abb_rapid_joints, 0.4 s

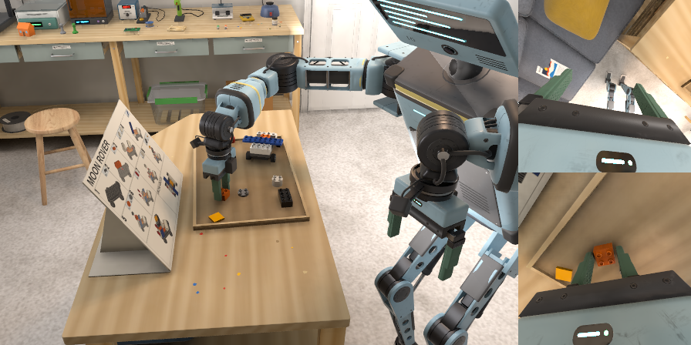R joints 116 48 -97 79 -90 81 -98, 586 -349 847, 0 0 -100, -78 -63 0, 41. L joints -16 134 56 99 120 -88 43, 497 283 1080, 0 0 -100, 0 -100 0, 110. Torso joints 388. Camera 1013 703 1628, -39 -75 -54, -88 47 -2
T_ROB_R: MoveAbsJ [115.9,48.1,-97.3,78.9,-89.6,80.9,-97.9], vmax, fine, tool0;
T_ROB_R: g_MoveTo 40.6;
T_ROB_L: MoveAbsJ [-16.2,134.1,56.4,98.7,119.7,-87.8,43.0], vmax, fine, tool0;
T_ROB_L: g_MoveTo 110.0;
Set_torso [387.7];

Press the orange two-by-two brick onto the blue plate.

T_ROB_R: MoveAbsJ [115.9,48.1,-97.3,79.0,-89.6,80.9,-97.8], vmax, fine, tool0;
T_ROB_R: g_MoveTo 20.6;
